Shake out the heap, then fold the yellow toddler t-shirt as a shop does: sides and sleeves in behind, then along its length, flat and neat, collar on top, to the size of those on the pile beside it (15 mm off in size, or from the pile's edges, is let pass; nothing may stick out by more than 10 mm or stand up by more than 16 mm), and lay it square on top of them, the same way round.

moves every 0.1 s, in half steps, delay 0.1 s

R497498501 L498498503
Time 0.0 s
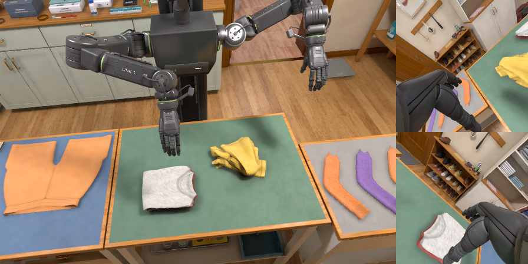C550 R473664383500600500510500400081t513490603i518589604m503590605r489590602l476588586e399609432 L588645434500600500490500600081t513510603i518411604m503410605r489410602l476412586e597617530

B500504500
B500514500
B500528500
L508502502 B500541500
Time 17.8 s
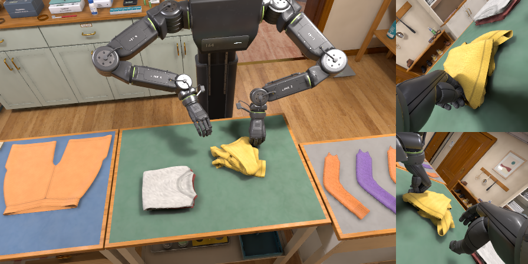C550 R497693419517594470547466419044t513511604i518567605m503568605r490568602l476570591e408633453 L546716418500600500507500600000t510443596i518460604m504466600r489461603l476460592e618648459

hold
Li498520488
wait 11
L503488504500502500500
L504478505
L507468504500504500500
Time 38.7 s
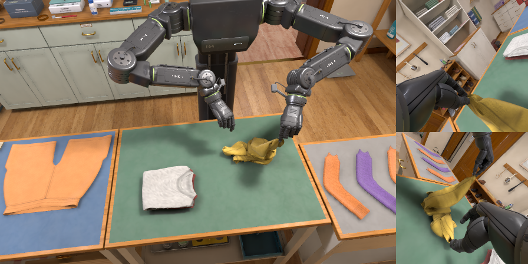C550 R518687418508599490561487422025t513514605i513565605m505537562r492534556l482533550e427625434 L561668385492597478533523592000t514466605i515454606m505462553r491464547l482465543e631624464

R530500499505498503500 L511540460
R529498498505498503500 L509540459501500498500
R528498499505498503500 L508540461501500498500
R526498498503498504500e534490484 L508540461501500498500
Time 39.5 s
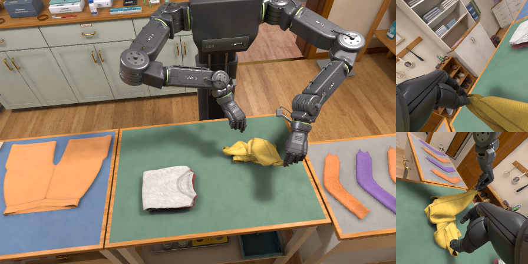C550 R528687417503600496563495423025t513514605i513565605m505537562r492534556l482533550e439622428 L565683370493598481533520592000t514466605i515454606m505462553r491464547l482465543e624629457

R524498497505496503500 L506540460501500498500
R527498497 L506538460501500498500
R524498497505498503500 L507538463502500497500
R518498501 L505528475
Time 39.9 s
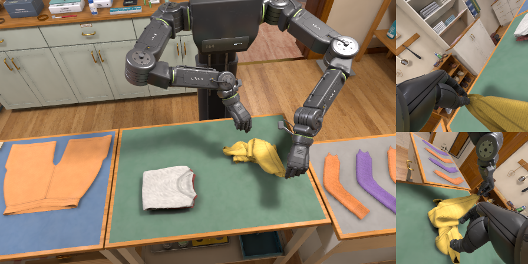C550 R533687416501600499565498424025t513514605i513565605m505537562r492534556l482533550e444621427 L566691363494598483533518593000t514466605i515454606m505462553r491464547l482465543e618631452

R509498500
hold
hold
hold
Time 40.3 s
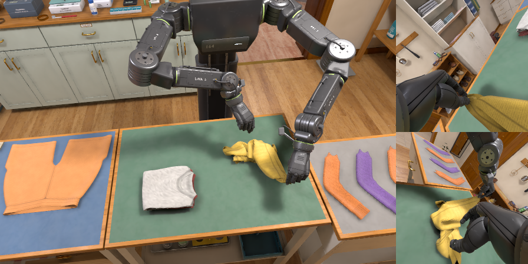C550 R535687416500600500565500424025t513514605i513565605m505537562r492534556l482533550e447621426 L567693360495598484533517593000t514466605i515454606m505462553r491464547l482465543e615633450

L499498502
hold
R497498501
R496500500
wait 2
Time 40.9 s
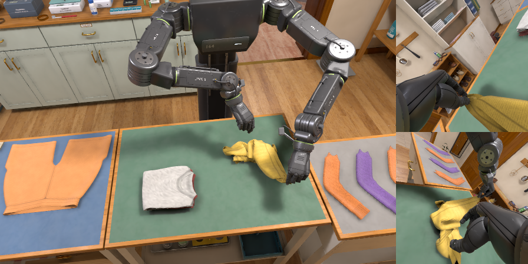C550 R535687416500600500565500424025t513514605i513565605m505537562r492534556l482533550e447621426 L567693360495598483533517593000t514466605i515454606m505462553r491464547l482465543e615633450

hold
R528514504499504502500t500503500i500498500
R553530504499508502500t500506499i500495499l500500499
R569546504500510500500t501519496i502482496m500500498r500500498l500500498
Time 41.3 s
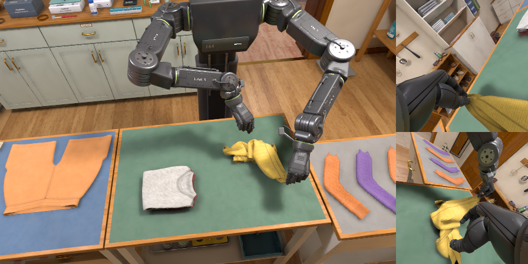C550 R535688416500600500565500424024t513514605i513565605m505537562r492534556l482533550e448621426 L567693360495598483533517593000t514466605i515454606m505462553r491464547l482465543e615633450

R566554500498510499500t500504500i500497500m500500499r500501500l501500500
R556560499498510499500t499495501i499504501m500500501e566546500
R542564498498510499500t499490502m500500501r500500501l500500501e560544504
R531570497498510499500
